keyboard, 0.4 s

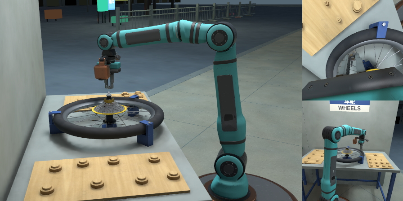R -209 442 1752, 0 100 0, 97 0 -23, 17. Camera 601, 0 28 96, 100 0 0

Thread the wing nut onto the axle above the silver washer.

> d6 r22 s64 q29 x8
